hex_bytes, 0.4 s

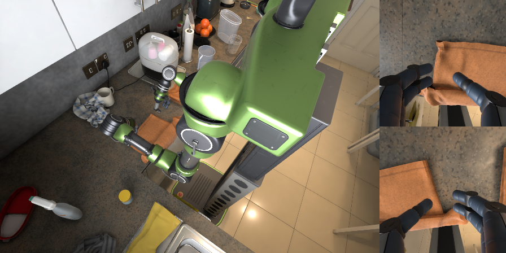R -86 904 699, 1 100 0, 60 0 80, 31, tips 0 -25 146, 12 23 146, -12 24 147. L -228 904 486, 1 100 0, 46 0 89, 31, tips 0 25 146, 12 -24 147, -12 -23 147. Base. Camera 1903, 7 84 54, 100 -9 0

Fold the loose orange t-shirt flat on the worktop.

9DB71E81A80A7F67A1C138008008008008008008008008009B789081B7EA7FB882C25800800800800800800800800800800800800
